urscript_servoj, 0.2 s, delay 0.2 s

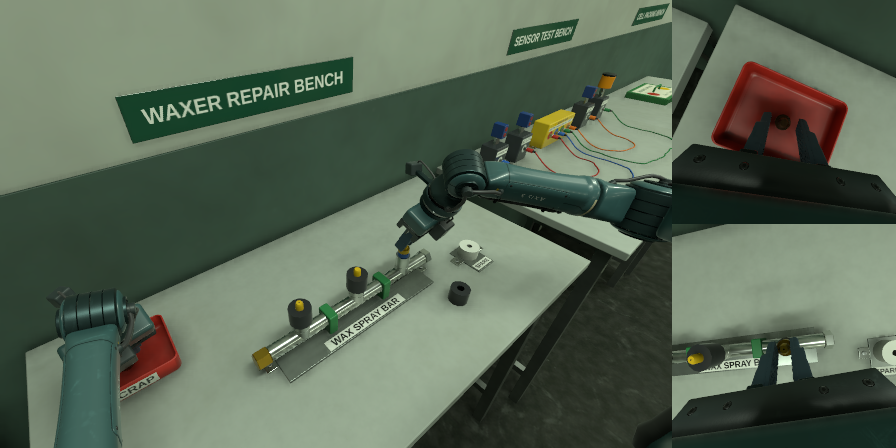R joints 71 32 -69 92 -122 82 44, 577 -129 971, 40 9 -91, 19 -98 -1, 18. L joints 58 36 -42 54 -137 69 23, 669 417 895, 44 14 -89, 28 -96 -1, 36. Torso joints 419. Base. Camera 193 275 1419, 68 -42 -60, -53 -85 -1
servoj([1.2380, 0.5669, -1.2099, 1.6108, -2.1377, 1.4391, 0.7674]) # right
rq_move(214) # right
servoj([1.0066, 0.6275, -0.7377, 0.9384, -2.3986, 1.2070, 0.4006]) # left
rq_move(172) # left
set_torso([0.419])
set_base([0.000, 0.000, 0.0000])

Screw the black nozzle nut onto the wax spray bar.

servoj([1.2598, 0.5793, -1.1952, 1.6356, -2.1127, 1.4687, 0.7629]) # right
rq_move(169) # right
servoj([1.0218, 0.7135, -0.6820, 1.1804, -2.3867, 1.4152, 0.4760]) # left
set_base([0.000, 0.000, 0.0001])
